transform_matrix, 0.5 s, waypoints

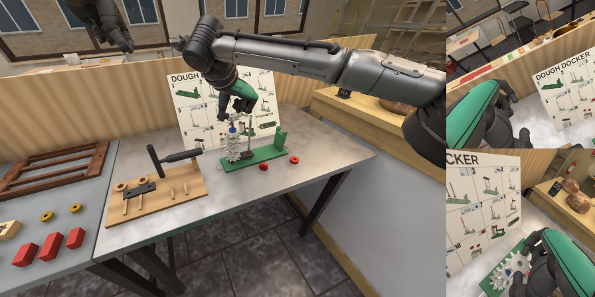R 624 68 193, 12 14 -98, 74 -67 0, 18, tips 16 24 107, 17 68 108, 6 45 63, -10 43 56, -22 42 51. L 596 293 362, 14 -23 -96, -87 -50 0, 30, tips 16 -16 107, 16 -78 108, 7 -43 74, -10 -40 66, -21 -39 59. Base. Head 10 24. Camera 213 16 418, 75 16 -64, 17 -98 -5
right matrix: 0.658 0.742 0.125 0.624 0.729 -0.670 0.142 0.068 0.189 -0.003 -0.982 0.193; gripper: 0.018; thumb: 0.016 0.024 0.107; index: 0.017 0.068 0.108; middle: 0.006 0.045 0.063; ring: -0.010 0.043 0.056; little: -0.022 0.042 0.051
left matrix: 0.479 -0.867 0.135 0.596 -0.837 -0.498 -0.228 0.293 0.265 -0.004 -0.964 0.362; gripper: 0.030; thumb: 0.016 -0.016 0.107; index: 0.016 -0.078 0.108; middle: 0.007 -0.043 0.074; ring: -0.010 -0.040 0.066; little: -0.021 -0.039 0.059
base: 0.000 0.000 0.000
head: 0.174 0.418

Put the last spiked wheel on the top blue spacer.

right matrix: 0.658 0.743 0.125 0.625 0.729 -0.670 0.143 0.068 0.190 -0.003 -0.982 0.184; gripper: 0.003; thumb: 0.015 0.028 0.104; index: 0.018 0.061 0.105; ring: -0.011 0.043 0.056
left matrix: 0.480 -0.867 0.135 0.596 -0.837 -0.498 -0.228 0.293 0.265 -0.004 -0.964 0.362; thumb: 0.015 -0.016 0.107; middle: 0.007 -0.044 0.073; ring: -0.010 -0.040 0.065
head: 0.172 0.419
